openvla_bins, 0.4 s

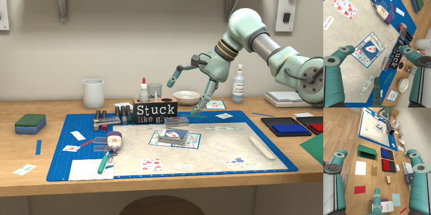R 684 -82 966, -85 41 34, 20 -35 91, 142, tips 0 -82 147, 71 41 147, -71 41 147. L 78 -27 1066, -54 73 42, -79 -61 5, 114, tips 0 65 146, 56 -33 147, -56 -33 147. Camera 446, 2 -95 -32

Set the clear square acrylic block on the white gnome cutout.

128 128 128 128 128 128 255 128 128 128 128 128 128 128 128 128 127 128 129 128 128 128 205 128 128 128 128 128 128 128 128 128
